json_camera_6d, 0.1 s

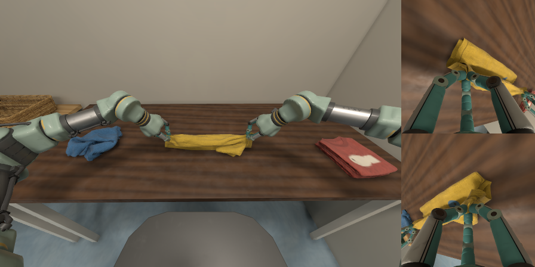R 225 8 617, -37 39 84, 39 89 -24, 1, tips 0 -9 145, 8 5 147, -6 4 145. L -153 9 618, 36 39 85, 40 -88 24, 2, tips 0 5 147, 8 -7 147, -6 -8 145. Base. Head 0 40. Camera 1292, 0 -76 -65
{"right": {"position": [0.225, 0.008, 0.617], "rotation": [0.843, -0.245, 0.479, 0.394, 0.888, -0.238], "gripper": 0.001, "thumb": [0.000, -0.009, 0.145], "index": [0.008, 0.005, 0.147], "middle": [-0.006, 0.004, 0.145]}, "left": {"position": [-0.153, 0.009, 0.618], "rotation": [-0.844, -0.248, 0.476, 0.397, -0.885, 0.243], "gripper": 0.002, "thumb": [0.000, 0.005, 0.147], "index": [0.008, -0.007, 0.147], "middle": [-0.006, -0.008, 0.145]}, "base": [0.000, 0.000, 0.000], "head": [0.000, 0.699]}

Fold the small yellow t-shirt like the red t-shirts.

{"right": {"position": [0.225, 0.007, 0.631], "rotation": [0.847, -0.260, 0.463, 0.387, 0.899, -0.203], "gripper": 0.041, "thumb": [0.000, 0.020, 0.124], "index": [-0.031, -0.017, 0.108], "middle": [0.027, -0.015, 0.112]}, "left": {"position": [-0.153, 0.007, 0.632], "rotation": [-0.846, -0.264, 0.464, 0.395, -0.894, 0.211], "gripper": 0.044, "thumb": [0.000, -0.026, 0.123], "index": [-0.029, 0.016, 0.109], "middle": [0.026, 0.015, 0.112]}, "base": [0.000, 0.000, 0.000], "head": [0.000, 0.699]}
